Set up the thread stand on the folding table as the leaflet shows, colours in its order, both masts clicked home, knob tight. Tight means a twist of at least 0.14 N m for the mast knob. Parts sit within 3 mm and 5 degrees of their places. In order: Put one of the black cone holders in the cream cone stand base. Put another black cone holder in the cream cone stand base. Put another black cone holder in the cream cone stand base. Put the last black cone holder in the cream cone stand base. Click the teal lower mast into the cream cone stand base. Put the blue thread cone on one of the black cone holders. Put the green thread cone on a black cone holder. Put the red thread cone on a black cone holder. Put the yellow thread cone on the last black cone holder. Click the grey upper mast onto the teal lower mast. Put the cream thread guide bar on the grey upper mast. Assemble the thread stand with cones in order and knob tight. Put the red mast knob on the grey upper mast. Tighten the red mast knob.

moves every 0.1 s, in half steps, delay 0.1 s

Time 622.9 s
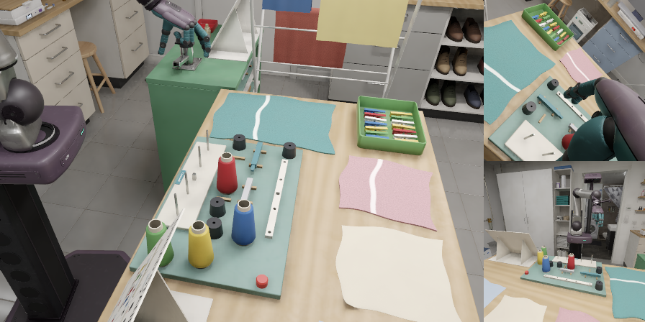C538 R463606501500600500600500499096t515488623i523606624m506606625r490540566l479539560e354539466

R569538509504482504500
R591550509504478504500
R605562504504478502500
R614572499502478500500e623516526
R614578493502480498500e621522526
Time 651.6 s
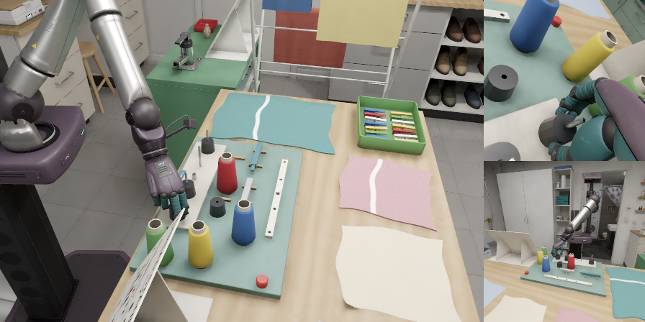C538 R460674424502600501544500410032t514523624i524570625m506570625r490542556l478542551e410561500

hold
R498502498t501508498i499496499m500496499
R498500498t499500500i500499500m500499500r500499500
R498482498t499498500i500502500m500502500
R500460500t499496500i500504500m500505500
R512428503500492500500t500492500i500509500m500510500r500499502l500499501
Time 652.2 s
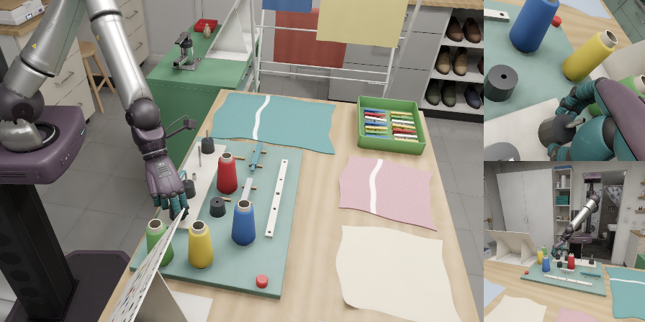C538 R460673423502600501544500410036t514521624i524572625m506571625r490542556l478542551e409560500

R529410507500482500500r500499503l500499503e449472511
R552424513500470502500t501495500m500505500r500499507l501498506
R568454517500462502500t501499500i499501500m500501500r500499506
R580488520500456502500l501500502
R584508520500452500500r500500502l500500502
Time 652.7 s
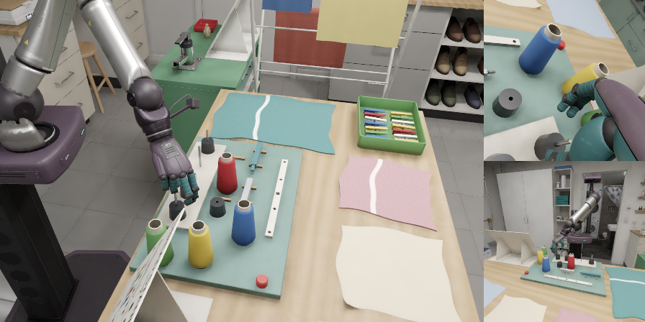C538 R469660426501600501558500418051t515514624i524580625m507580625r490540563l478539556e403555497

R580520520500454500500r500500502
R572526519500458500500r500500502
R552532515500470500500r500500502l500500502
R533532509500480498500
R515526505l501500501
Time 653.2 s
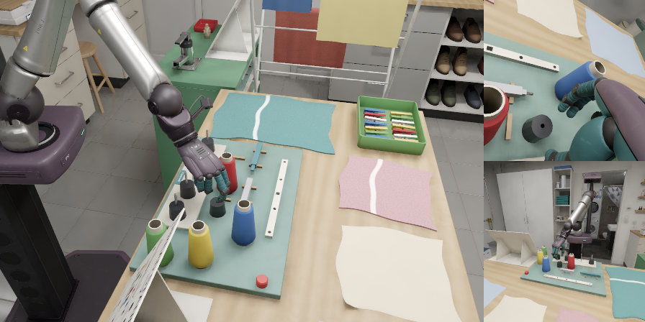C538 R483665429499600501578501438051t515514624i523580625m507580625r490540566l478539559e408554483

hold
hold
hold
hold
hold
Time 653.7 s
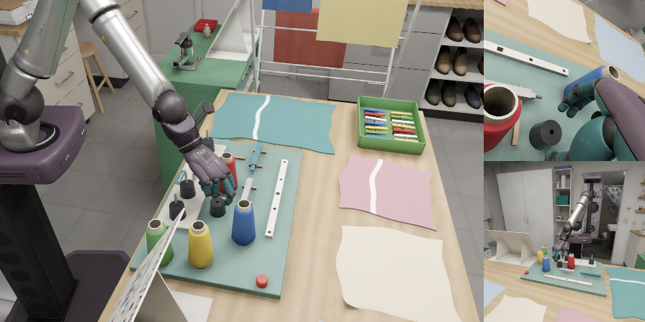C538 R485667430500600501580500440051t515514624i523580625m507580625r490540566l479539559e409554481

R498512500
R498526500
R498540500498500500500
R500544498
R498540500
R498532498
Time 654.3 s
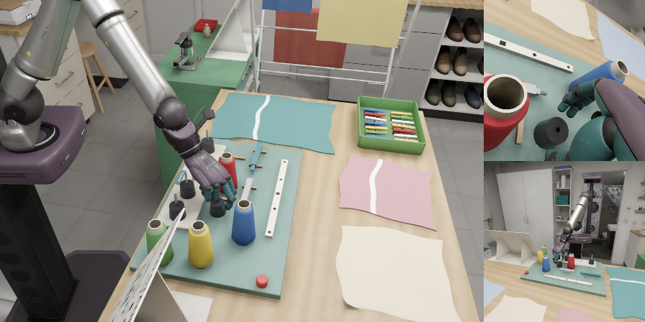C538 R485673430500600500580500440051t515514624i523580625m507580625r490540566l479539559e413557479

R498520500
hold
hold
Rt500506500i500494500m500494500
Rt500512500i500488500m500488500
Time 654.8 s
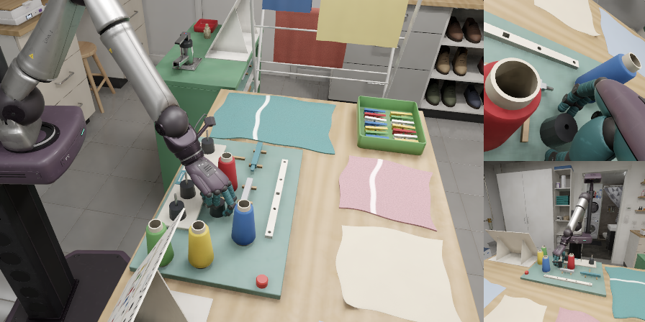C538 R485677430500600500580500440051t515514624i523579625m507580625r490540566l479539559e415558478

Rt500505500i500495500m500494500
Rt500505499i500498499m500498499r500500499
Rt501511498i500496499m500496498r500500497l500500498
Rt501517496i499492498m499492497
R498496498r500500497l501500497
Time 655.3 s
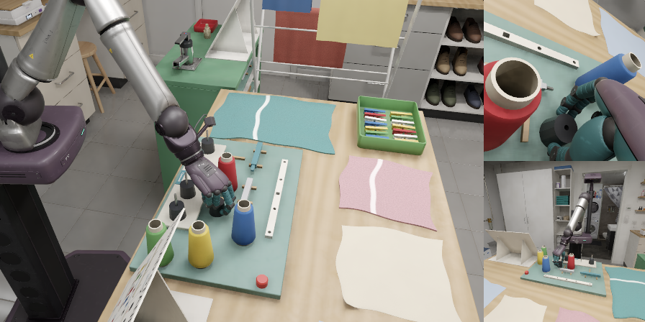C538 R485677430500600500580500440033t515524624i524571625m507572625r490540564l479539558e415558478

R498480498t501515497i499492499m500491498r500500497
R498458498l501501498
R498424498r500500497l500500498
R498396500l500500498
R495378511r500501497l500500498
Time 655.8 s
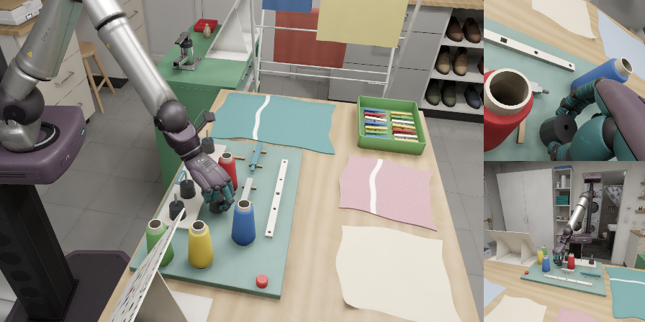C538 R485670430500600500580500440032t515524624i524570625m506571625r490540560l479540555e409554482

R490374523
R479392552r500501498l500501498
R470418581500502502500
R460456606r500501498
R458486621
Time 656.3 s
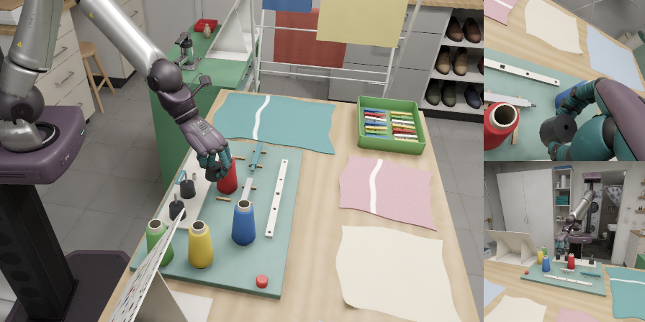C538 R482649439500600500580500440032t515524624i524570625m506571625r490541557l479541552e394550496

R454508625r499501499l500501499
R454516625500502500500
R457518617e436530587
R460518604e441530578
R470520577e459526556
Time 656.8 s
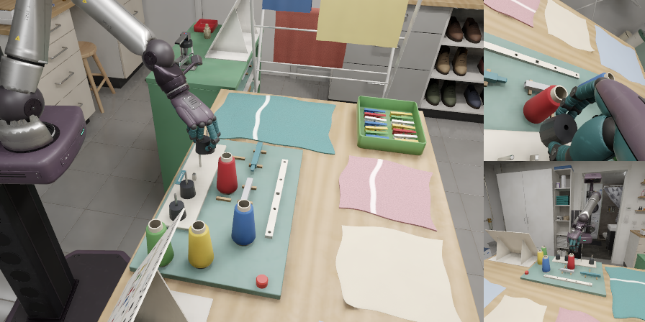C538 R474650463500600499579500439032t515524624i524570625m506571625r490542556l478542551e381554513

R481522548e477518534
R488518523e494512517
R495510509e499506508
hold
hold
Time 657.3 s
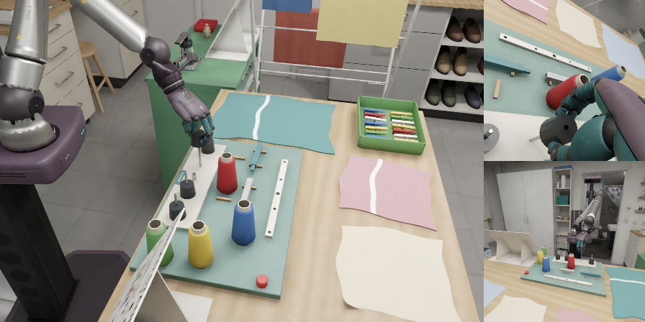C538 R471654472500600500579500439032t515524624i524570625m506571625r490542556l478542551e378557518

hold
R498504496504500498500
R500508496
R500514496504500498500
R498520496
R498528498502500498500
